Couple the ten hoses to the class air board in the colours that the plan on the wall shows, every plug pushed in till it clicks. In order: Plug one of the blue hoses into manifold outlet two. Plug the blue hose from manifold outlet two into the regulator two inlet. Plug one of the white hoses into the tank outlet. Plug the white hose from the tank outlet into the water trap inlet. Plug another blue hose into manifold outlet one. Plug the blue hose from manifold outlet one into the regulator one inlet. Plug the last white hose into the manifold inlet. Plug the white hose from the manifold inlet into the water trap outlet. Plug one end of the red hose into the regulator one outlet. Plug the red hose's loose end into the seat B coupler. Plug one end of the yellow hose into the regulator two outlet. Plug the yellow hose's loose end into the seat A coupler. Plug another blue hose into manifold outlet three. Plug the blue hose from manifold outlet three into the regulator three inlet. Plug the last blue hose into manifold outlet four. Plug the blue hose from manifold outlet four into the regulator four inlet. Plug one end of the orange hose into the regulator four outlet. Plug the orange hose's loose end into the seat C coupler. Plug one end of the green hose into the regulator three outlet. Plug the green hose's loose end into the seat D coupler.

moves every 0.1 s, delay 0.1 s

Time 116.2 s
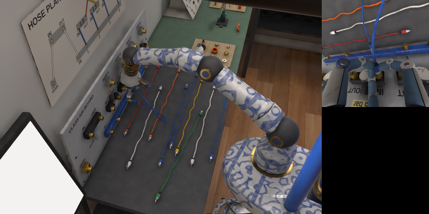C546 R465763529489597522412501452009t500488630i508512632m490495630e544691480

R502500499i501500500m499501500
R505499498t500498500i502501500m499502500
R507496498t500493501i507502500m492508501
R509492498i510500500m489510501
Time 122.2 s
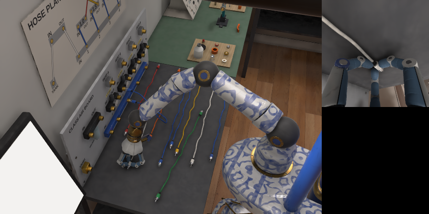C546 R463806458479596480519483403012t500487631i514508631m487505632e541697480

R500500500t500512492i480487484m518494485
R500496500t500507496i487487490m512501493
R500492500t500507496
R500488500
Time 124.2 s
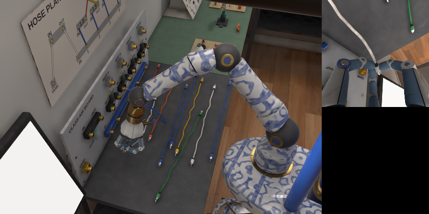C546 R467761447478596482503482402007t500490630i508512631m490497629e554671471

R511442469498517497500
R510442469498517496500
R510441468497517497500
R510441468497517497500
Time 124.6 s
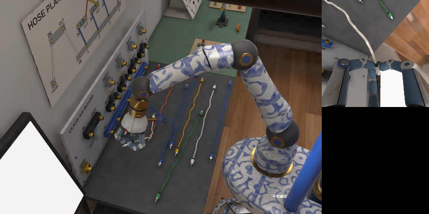C546 R472734432477596485475480405007t500490630i507512631m490497628e565657456

R511441469497517497500
R510442469497517497500
R506449473497517498500
R495486493497517498500
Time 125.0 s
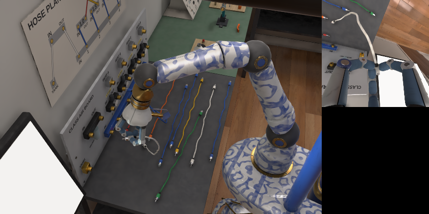C546 R476710420476596487452477416007t500490629i507513631m490497628e570653447

R483528515497517498500
R477552529497517498500
R478556531497517499500
R480556530497517499500
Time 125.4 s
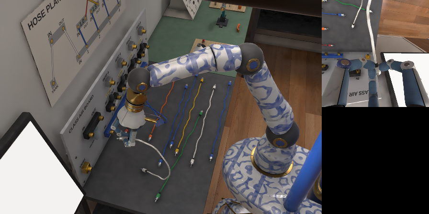C546 R469727429476596489432475431007t500490629i507513631m490497628e563657450

R479557530497517499500t500511492i485481483
R478559526497517500500
R479560520498517501500
R478561509498515501500
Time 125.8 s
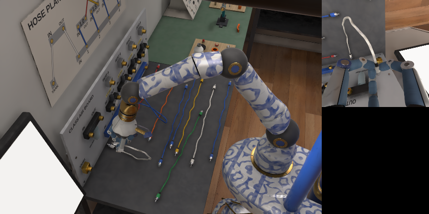C546 R460751439475596491417474451007t500490629i507513631m490497628e552666454

R476561500498513500500
R476557490499508500500
R477551484
R477543485
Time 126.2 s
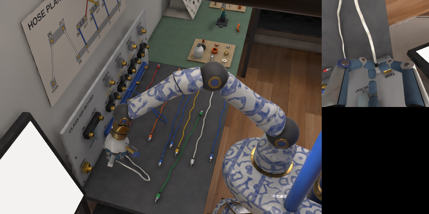C546 R450774437475596492411474462007t500490629i507513631m490497628e539680452

R477534490
R477523496
R479514501
R487506502
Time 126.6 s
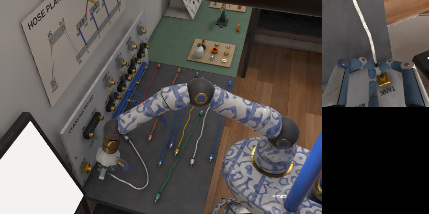C546 R440785434475596492411474462007t500490629i507513631m490497628e531693449

Rt500510493i487482485m517499488
Rt500508494i489482487m515500490
R501500500500500501500t500507496i491483490m513502493
Rm513502492
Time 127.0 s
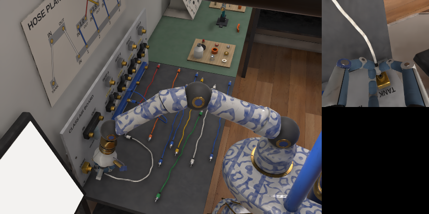C546 R439785435474596492412473462007t500490630i507512631m490497629e530694449

Ri491484489
hold
hold
R498500501500498500500
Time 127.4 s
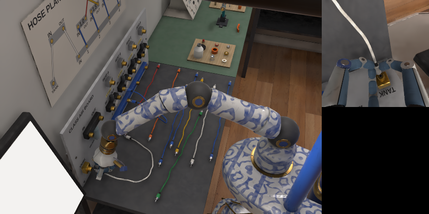C546 R439785435473596492412472462007t500490630i508512631m490497629e530694449

R495500501500496499500
R494500502
R495500502
R495499502500499500500
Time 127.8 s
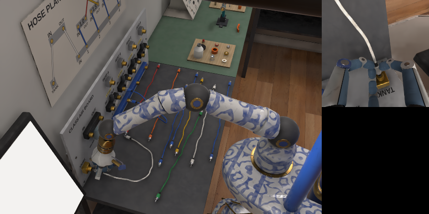C546 R437785436475596491413473459007t500490630i508512631m490497629e529697449

R495500501
R493500502
R492500503t500509494i488483487m515501490
R491500503t500511492i486483484m517500488
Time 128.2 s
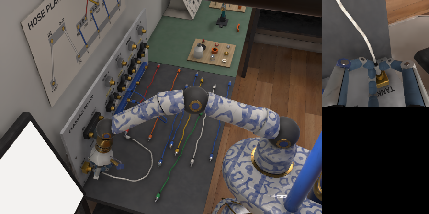C546 R436786436475596491413474458007t500489630i509511631m491496629e528700449

R489499503t500513490i484483482m518500486
R489499503t500513491m518499486
R489500503i483485483
R491500502
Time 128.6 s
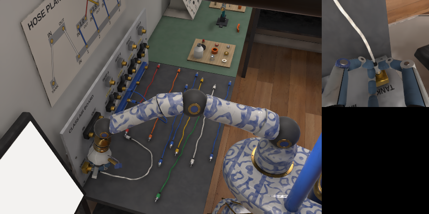C546 R434785437475596491413474458008t500488630i509509631m491495629e527702449

hold
R494500502
R498500501
R501500500
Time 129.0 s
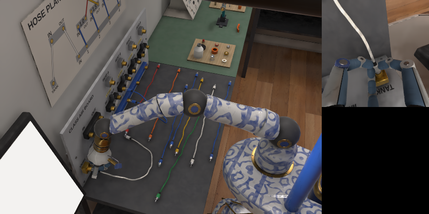C546 R434785437474596491413473458008t500487630i509509631m491495629e527702449

R502500499
hold
hold
R500500500t500511493i484487486m516498488
Rt500505497i493493495m507499495
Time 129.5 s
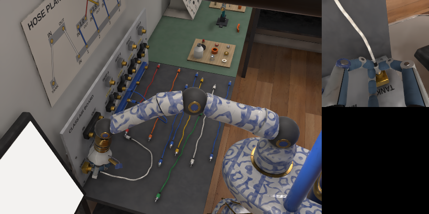C546 R434785436475596491413473458007t500489630i508511631m491496629e527701449

Rt500499500i500499500m500500501
Ri501500500m499501500
Rt500498500i502500500m499501500
Rt500498499i502500499m498502499
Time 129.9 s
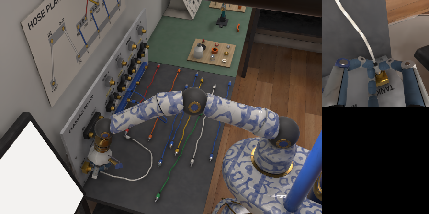C546 R434785436475596491413473458011t500487631i509512631m489496629e527701449

Rt500496500i504501500m496504500
Rt500493502i509501501m489510502
Rt500494502i509500502m488512504
Ri505499501m490517504
Rm492517504
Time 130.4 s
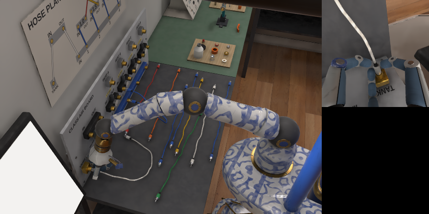C546 R435785436475596491413473458024t500480632i518512632m481501630e528700449

Ri500499500m494517504
Rm494517505
Rt500499500m494517505
R498499498m496517505
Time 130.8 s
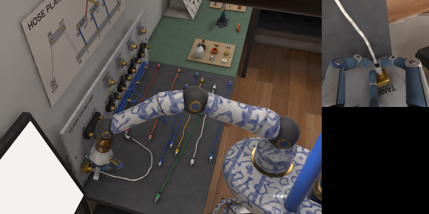C546 R435786437475596491413473459027t500479632i518511632m479505630e528700449

R500498497m497518504
R503497497m498518504
R505492496
R507487494m502516502
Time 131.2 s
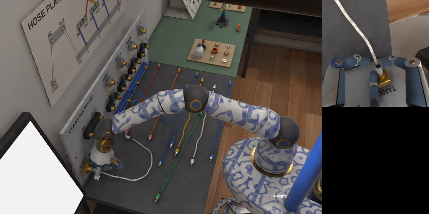C546 R437786437475596491413473459030t500478632i518511632m476511634e529697450

R512486492m504514501
R519489492500499499500
R528487496501502499500m503492498
R536485500502504499500m502487498e523463502
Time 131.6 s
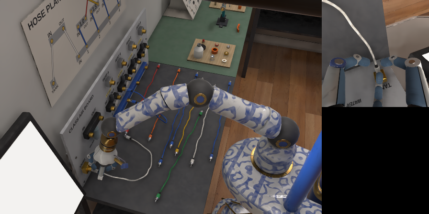C546 R443780433474596491413473459035t500478632i518511632m479525635e534686449

R538487515504508499500m503489498
R535491535505512499500m501493498
R525496551506514499500m501497499
R514500559506515499500
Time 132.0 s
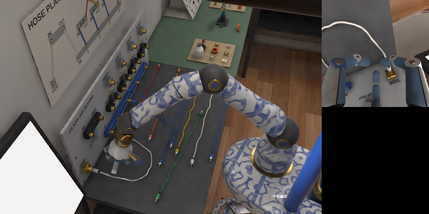C546 R458776443474596500408475469028t500478632i518511632m481512633e544673451

R507503562506516498500m500499500
R505505562506516498500
R504506562507515498500
R504508561507515498500
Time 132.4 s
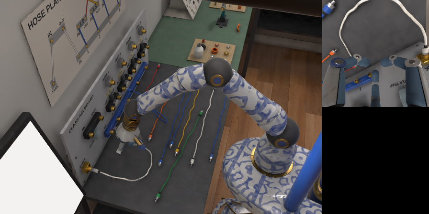C546 R461777469477596513403479489027t500478632i518511632m481511632e544674455

R504514555506514497500
R504522547505512498500
R502529533504508499500
R501533519
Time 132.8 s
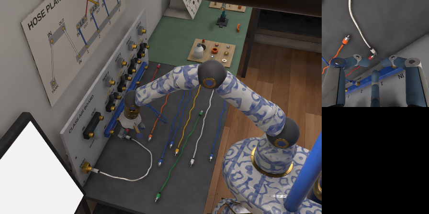C546 R464784491484596524402482506027t500478632i518511632m481511632e539682459

R501531508
R501525503
R500515500
hold
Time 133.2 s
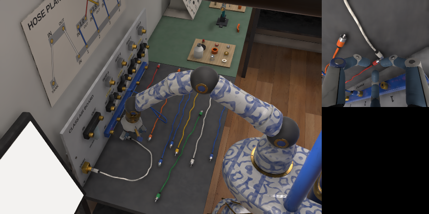C546 R464796494485596525402483507027t500478632i518511632m481511632e536688460

R500501500
hold
hold
R500501500
R499503500500499500500
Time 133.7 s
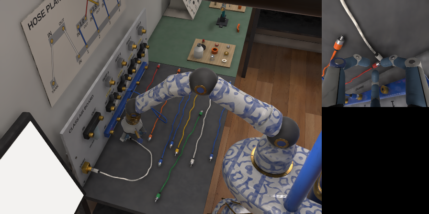C546 R464797494485595525402482507027t500478632i518511632m481511632e536688460

R498505501500498500500
R498506501500498500500
R498506501500498500500
R498505500
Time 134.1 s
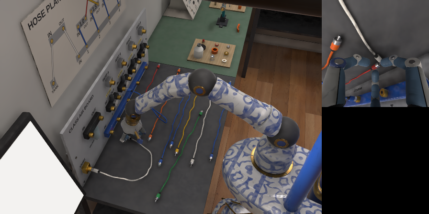C546 R463800495484595525402483504027t500478632i518511632m481511632e535691461

R498505500500498500500
R498505500
R498505501500498500500
R499505501
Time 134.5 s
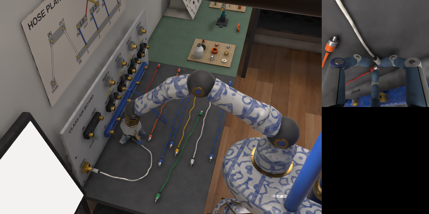C546 R462802495484596525402483502027t500478632i518511632m481511632e534692462

R499505501
R499505500
R499505500
R499504500
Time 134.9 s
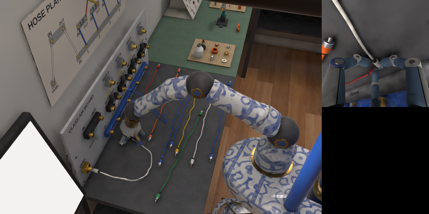C546 R461804495484596525401483501027t500478632i518511632m481511632e533694462

R499504500
R500505500
R500505501
R500500500
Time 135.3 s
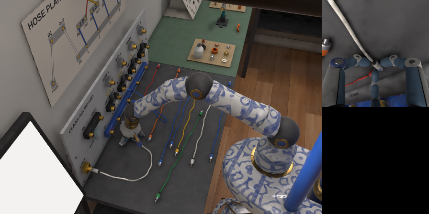C546 R461805495483595525402483501026t500479631i518511632m482510632e533695462

hold
R500499500t500500502
Rt500500501
hold
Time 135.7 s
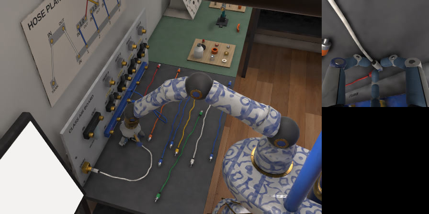C546 R461805495484596525402483501027t500479633i518511632m481511632e533695462

hold
R501501500500499500500t500503500i498498500m502499500
Rt500505500i496497500m504498500
R500502500500499500500
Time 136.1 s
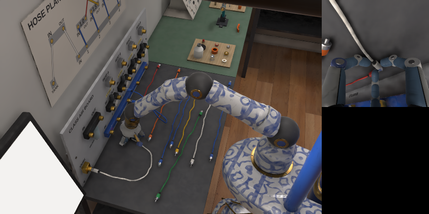C546 R461805495484596525401483501023t500481632i517510632m483510632e533695462

R500502500t500504500i496498500m504498500
R500502500t500503500i496498500m504498500
Rt500503501i501500500m500501500
Rt500504498i492495495m509496495
